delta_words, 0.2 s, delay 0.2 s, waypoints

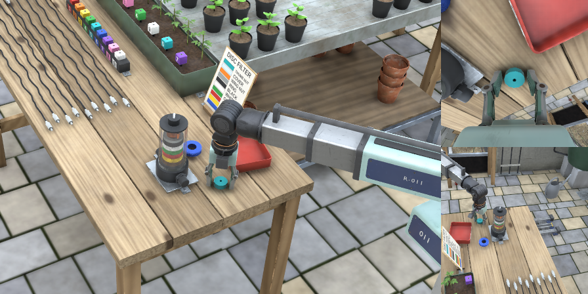R 102 1404 1431, 0 100 0, 99 0 -12, 49. Base. Camera 1421, 5 67 75, 100 -7 0

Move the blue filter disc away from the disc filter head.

R left 1 up 21 away 3 tipaway 0 close 1 B501500500
